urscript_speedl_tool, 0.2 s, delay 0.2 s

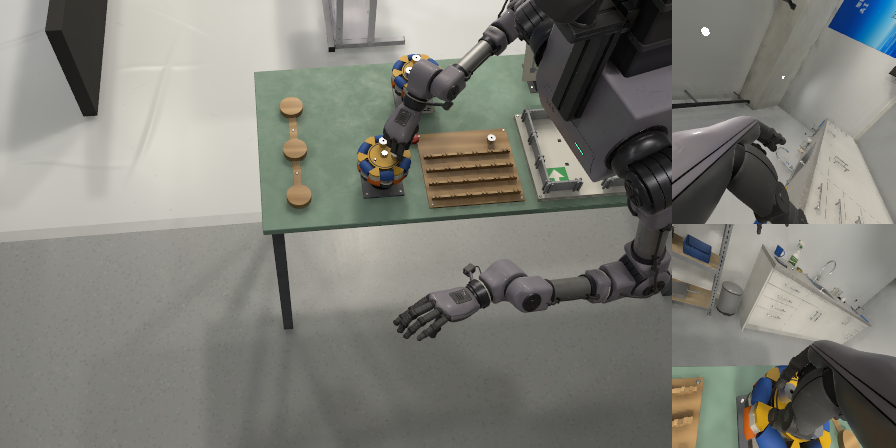R 203 1602 1191, 0 100 0, -58 0 -82, 13, tips 16 27 124, 22 67 126, 5 43 74, -11 40 66, -27 38 60. L 195 1461 607, -59 65 -48, 69 71 12, 96, tips 15 12 123, 26 -105 124, 5 -106 125, -16 -106 122, -40 -102 103. Base. Camera 2556, 1 86 51, 100 -1 0

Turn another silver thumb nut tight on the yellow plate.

speedl(in_tool([-0.067, -0.012, -0.002, 0.00, -0.01, 0.03]), a=5) # right
rq_move(216) # right
set_thumb([0.000, 0.000, 0.000]) # right
set_index([0.000, 0.000, 0.000]) # right
set_middle([0.000, 0.000, 0.000]) # right
set_ring([0.000, 0.000, 0.000]) # right
set_little([0.000, 0.000, 0.000]) # right
speedl(in_tool([0.000, 0.000, 0.000, 0.00, 0.00, 0.00]), a=5) # left
rq_move(0) # left
set_thumb([0.000, 0.000, 0.000]) # left
set_index([0.000, 0.000, 0.000]) # left
set_middle([0.000, 0.000, 0.000]) # left
set_ring([0.000, 0.000, 0.000]) # left
set_little([0.000, 0.000, 0.000]) # left
set_base([0.000, 0.000, 0.00])
